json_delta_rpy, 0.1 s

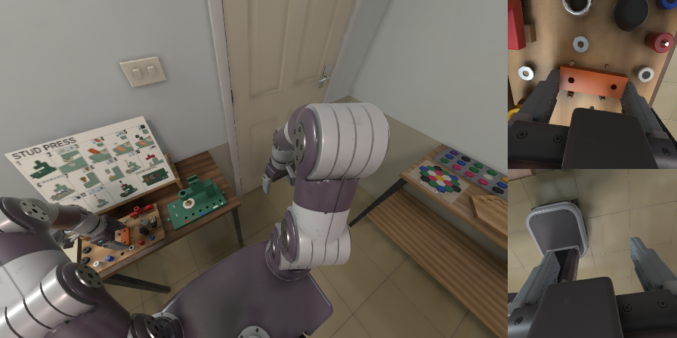R 276 -308 195, 0 0 -100, 0 -100 0, 94. L 483 309 13, -1 -11 -99, -100 7 0, 80. Base. Camera 8 -39 734, 54 -33 -77, -52 -86 0

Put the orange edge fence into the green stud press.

{"left": {"position": {"x": 0.1, "y": 0.7, "z": 4.1}, "grip": 0.74}}
